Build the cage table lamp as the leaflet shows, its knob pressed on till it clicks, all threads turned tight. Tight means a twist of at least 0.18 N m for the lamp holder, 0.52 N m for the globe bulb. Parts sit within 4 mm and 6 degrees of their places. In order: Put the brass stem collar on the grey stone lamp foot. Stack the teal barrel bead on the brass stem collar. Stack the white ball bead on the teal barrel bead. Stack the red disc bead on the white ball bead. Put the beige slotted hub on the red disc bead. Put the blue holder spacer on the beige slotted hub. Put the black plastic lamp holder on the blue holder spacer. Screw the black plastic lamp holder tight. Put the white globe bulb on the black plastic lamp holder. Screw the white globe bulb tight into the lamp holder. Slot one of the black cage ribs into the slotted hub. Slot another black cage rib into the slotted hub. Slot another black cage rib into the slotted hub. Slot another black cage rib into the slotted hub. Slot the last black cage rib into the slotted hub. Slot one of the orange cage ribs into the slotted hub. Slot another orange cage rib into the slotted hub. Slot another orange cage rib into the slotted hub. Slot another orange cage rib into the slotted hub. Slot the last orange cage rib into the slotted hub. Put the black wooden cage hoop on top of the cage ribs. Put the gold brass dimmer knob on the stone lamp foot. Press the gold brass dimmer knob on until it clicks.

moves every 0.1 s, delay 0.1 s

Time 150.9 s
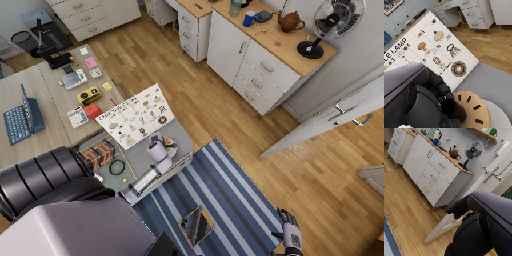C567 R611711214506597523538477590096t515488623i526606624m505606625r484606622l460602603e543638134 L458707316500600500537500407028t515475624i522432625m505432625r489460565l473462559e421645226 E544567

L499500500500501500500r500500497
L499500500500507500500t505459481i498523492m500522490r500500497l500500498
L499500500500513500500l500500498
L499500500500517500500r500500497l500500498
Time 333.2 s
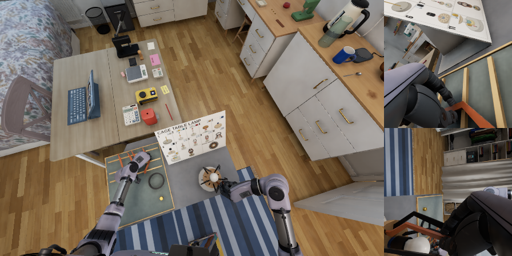C568 R535680251447572545433497425000t515539624i521553625m505553625r488543556l472540551e577641170 L423745292490596524434512426000t514463624i521444625m505457573r489460565l473462559e419649202 E505569

Lm500500497r500500497
Lt509474488m500500497r500500497l500500498
Lm500500497l500500498
R500501499 Lt512476489m500500497r500500497l500500498
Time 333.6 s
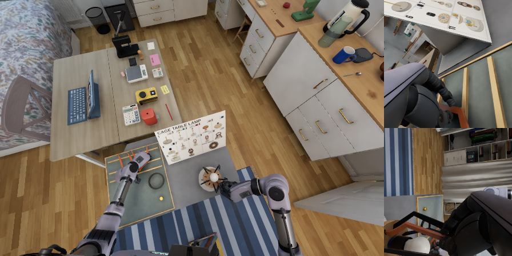C568 R535680251447572545433497425000t515539624i521553625m505553625r488543556l472540551e577641170 L423745292490596524434512426000t509460623i521445624m505457569r489460561l473462556e419649202 E505569

R500502499
R500503500 Lt513476489m500500497r500499497l500499498
R500503500
R500503500
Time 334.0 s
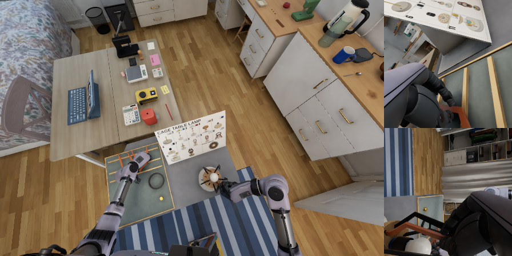C568 R535681251447572545433497425000t515539624i521553625m505553625r488543556l472540551e577641170 L423745292490596524434512426000t510460623i521445624m505457565r488459558l473462554e419649202 E505569

R500504500 Lm500499498r500499499l500499498
R500506500
R500506500 Lt513475489i498525487r500499499
R500505500
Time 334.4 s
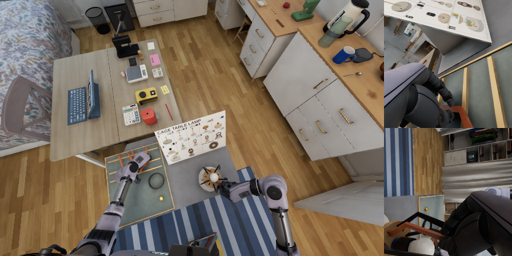C568 R535683251447572545433497425000t515539624i521553625m505553625r488543556l472540551e576642170 L423745292490596524434512426000t510460623i521445625m505456563r488458557l472461552e419649202 E505569

R500504500 Lr500499499l500499499
hold
hold
R501500500t503523490i499486494m500490495 L500490500
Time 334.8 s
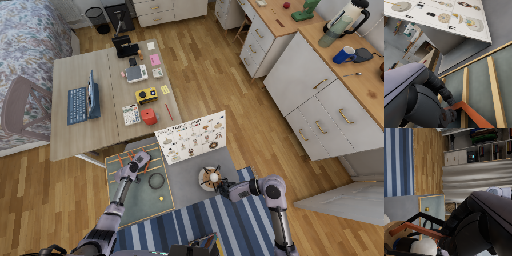C568 R535685251447572545433497425000t515539624i521553625m505553625r488543556l472540551e575642170 L423745292490596524434512426000t515462624i521444625m505456563r488457556l472460551e419649202 E505569

Rt501511497i500494498m500495498 L500479500499500499500
Rt500499500i500501500m500501500 L501473499496498495500
L502470501493496490500
Ri500501500 L505472501487493484500
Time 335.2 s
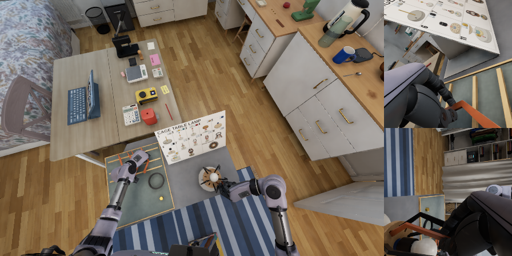C568 R535685251447572545433497425002t514537624i521554626m505554625r488543556l472540551e575642170 L423736292495598520436512424000t515462624i521444625m505456563r488457556l472460551e417648198 E505569

Rt500500499m500501500 L507476501482491478500
Rt500499500i500502500m500502500 L509478501480489474500
Rt500496500i500504500m500504500 L510479500479488474500
R503498497 L512481499479488474500
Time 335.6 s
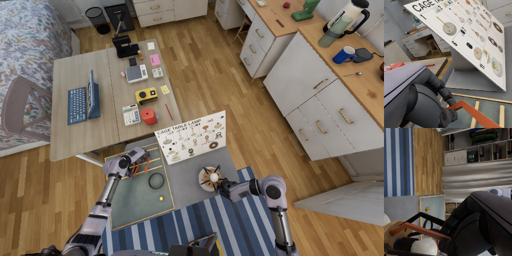C568 R535685251447572545433497425005t514536624i521556626m505556625r488543556l472540551e575642170 L428726291526597496452509413000t515462624i521444625m505456563r488457556l472460551e409646200 E505569

R507495493t500498500i500504500m500503500r500499503l500499502 L514482499479488475500
R510490490m500502500r500498506l500499504 L515483499478488475500
R511484490t501500501i500502500m500503500r500497507l500499504 L516484497478488475500
R512477490498501501500t501499501i500502500r500499506l500499505 L517484497478488475500
